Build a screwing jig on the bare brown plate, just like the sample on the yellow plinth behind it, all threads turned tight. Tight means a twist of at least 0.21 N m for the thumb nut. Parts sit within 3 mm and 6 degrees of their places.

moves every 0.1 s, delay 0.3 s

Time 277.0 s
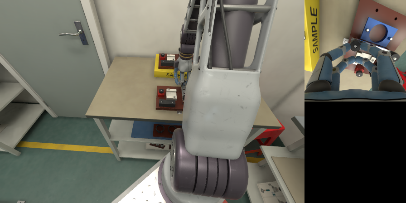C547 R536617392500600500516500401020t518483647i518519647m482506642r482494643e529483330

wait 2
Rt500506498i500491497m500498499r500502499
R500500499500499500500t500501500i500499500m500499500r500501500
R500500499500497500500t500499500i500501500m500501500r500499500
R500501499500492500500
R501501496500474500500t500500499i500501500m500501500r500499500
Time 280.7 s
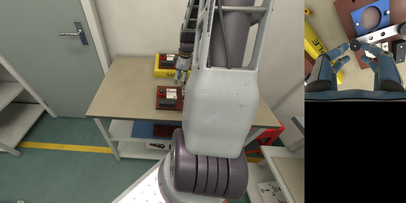C547 R536617395500600500466500406029t518478647i518523646m482522647r482478646e529484331

R500500500500501500500t500504500i500497500m500497500r500503500
R500500501500502500500t500505500i500495500m500495500r500504500
R500500501500504500500t500505500m500495500r500504500
R501500501500509500500t500500499i500501500m500495500r500504500
R502500503500526500500t500503499i500498499m500499500r500501500
R505501506500545500500t500507497i500491497m500494497r500506498
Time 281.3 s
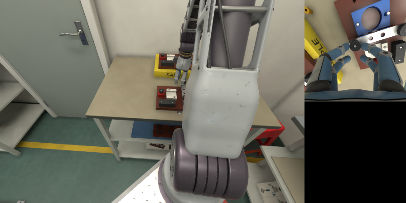C547 R536617395500600500463500407025t518480647i518521647m482518647r482481646e529484331

R507500507500558500500t500512496i500485495m500489495r500511495
R509500505500562501500t500513495i500484494m500486494r500514494
R509500503500564501500t500512496i500483494r500510496
R510500501500565500500m500495498
R510500499500565500500
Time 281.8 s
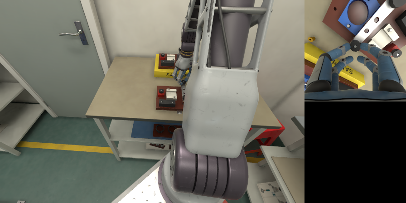C547 R539617397500600500410500457021t518482646i518519646m482507642r482492642e530485333

R510500496500565500500
R509500494500565501500
R507500493500564501500
R506500491500564501500
R503500490500565500500
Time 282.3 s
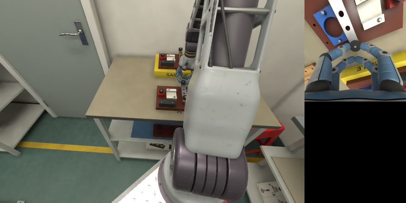C547 R544617396500600500422500562020t518482646i518519646m482506642r482493642e532485332

R501500489500565500500
R499500489500565501500
R497500490500564501500
R495500491500564501500
R492500493500564501500
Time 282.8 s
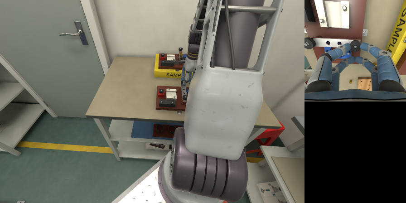C547 R545617392500600500521500598020t518483646i518519646m482506642r482493642e533483330

R491500494500565501500
R490500496500565500500
R489500498500565500500
R489500501500565501500
R490500503500565501500
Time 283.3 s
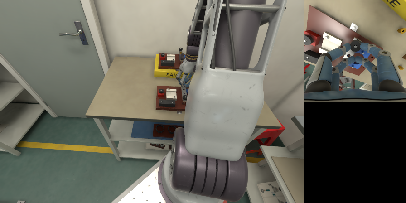C547 R542618388500600500597500524020t518483646i518519646m482506642r482493642e531482328

R491500505500564501500
R492500507500564501500
R494500509500565501500
R496500509500561501500
R498500506500540500500
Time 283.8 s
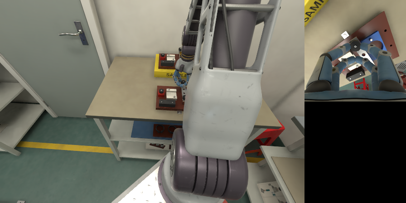C547 R537618390500600500565500424020t518483646i518519646m482506642r482493642e529482329

R499500502500517500500
Rt500509497i499485495m500499500r500501500
R500500500t500508497i499487495m500500501r500499500
Rt500510497i499486495m500499500r500501500
Rt500505499i500493498
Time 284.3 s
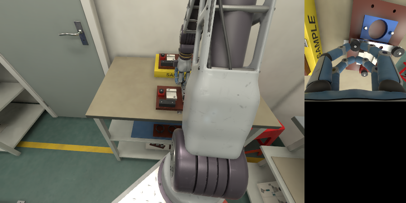C547 R536618392500600500512500401021t518482647i518519646m482507643r482492642e528483330

R500500500500499500500t500501500i500499500m500499499r500501500
R500500500500498500500t500499500i500501500m500500499r500500499
R500500499500496500500m500501500r500499500
R500500497500484500500t500499500i500501500m500501500
R501500494500463500500t500499499m500502500r500498500
R504500492500446500500t500496499i500503500m500504500r500496500
R506500492500439500500
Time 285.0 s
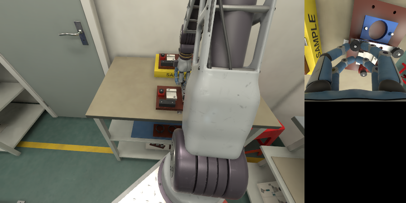C547 R536617392500600500521500402025t518480647i518521647m482507642r482492642e529483330

R508500493500436499500t500498500i500503499
R509500494500435499500i500501500m500507502r500494502
R510500497500435499500t500501500i500499500m500509503r500493503
R510500499500436500500m500509503r500492503
R510500502500436500500m500506502r500494502
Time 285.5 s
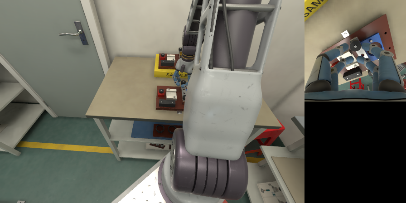C547 R539617388500600500594500467031t518477646i518524646m482512643r482487643e530482328

R510500504500435500500m500504501
R509500506500435499500
R507500507500435499500
R505500509500435499500
R503500510500435500500
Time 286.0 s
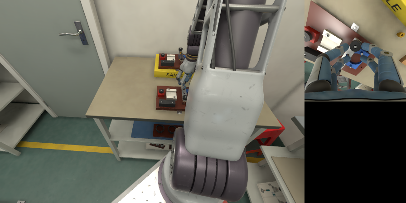C547 R544617389500600500571500570029t518477646i518523646m482521646r482479646e532483329

R501500510500436500500
R499500510500436499500
R497500510500435499500
R494500509500435499500
R492500508500435500500
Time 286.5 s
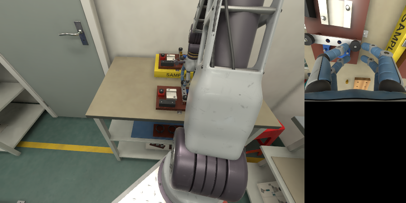C547 R545617394500600500469500595029t518477646i518523646m482522646r482479646e533484331

R491500505500435500500
R491500503500436500500
R490500501500436499500
R489500499500435499500
R490500496500435500500
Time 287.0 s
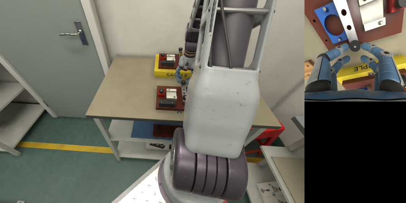C547 R541617397500600500401500513029t518477646i518523646m482522646r482479646e531486333

R492500494500436500500
R493500493500436500500
R495500494500449500500
R497500496500472500500
hold
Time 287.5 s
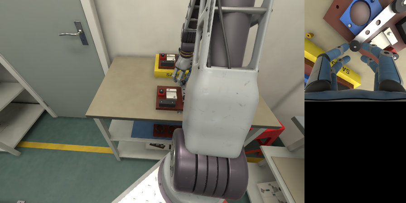C547 R537618395500600500444500417029t518477646i518523646m482522646r482479646e529485332

R500500500
hold
hold
hold
Rt500503500i500497500m500498500r500502500
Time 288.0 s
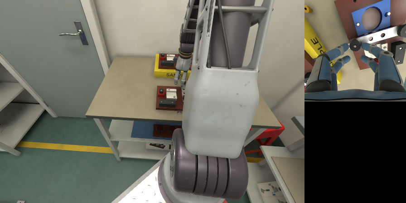C547 R536617395500600500466500406029t518477646i518523646m482522646r482479646e529484332

R500500500500502500500t500504500i500495500m500497500r500504500
R500500500500504500500t500504500
R501500501500509500500t500499500i500501500m500497501r500504501
R502500504500526500500i500501500m500497501r500504501
R504500506500545500500m500496501
R507500507500558500500t500505499i500493498m500496498r500504498
R509500506500562500500t500510498i500486496m500490496r500510496
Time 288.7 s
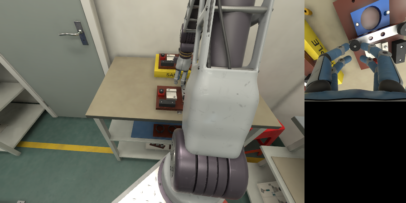C547 R536617395500600500457500409026t518479647i518521647m482519646r482483647e529484332

R510500504500564501500t500499500i500499500m500499500r500499500
R510500501501565501500t500502499i500494498m500496499r500504499
R511500499500565500500t500507497i500488495m500492497r500508497
R510500497500564500500t500511496i500483493m500486494r500514494
R509501495500564501500
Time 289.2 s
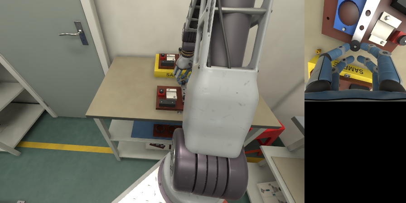C547 R540617397500600500401500488024t518480646i518520647m482512645r482489645e531485333

R508500492500565501500t500511497i500483495m500492497
R506500491500565501500i500483494r500508497
R504500490500565500500
R501500490500564500500t501509497
R499500489500564501500
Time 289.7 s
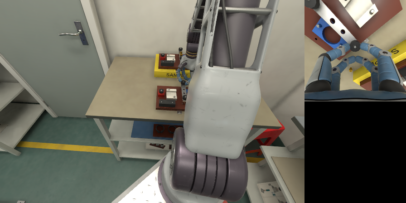C547 R545618395500600500446500584022t518482646i518520646m482506643r482494643e533485332

R497500490500565501500
R495500491500565501500
R492500492500565501500
R491500494500564501500
R490500496499564501500
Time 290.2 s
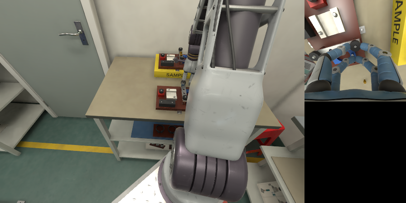C547 R545618390500600500552500586021t519482646i518519646m482506643r482495643e533483329

R489500498499565501500
R489500501500565500500
R489500503500565500500
R490500505500564501500
R492500507500564501500
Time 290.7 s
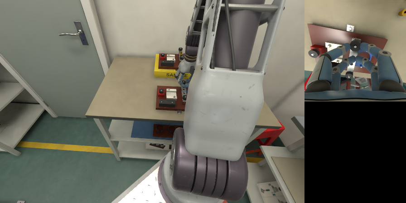C547 R540618388500600500600500491022t519482646i518519646m482506643r482495643e530482328

R494500509500565501500
R496500509500561500500
R498500506500540500500
R499500503500517500500
hold
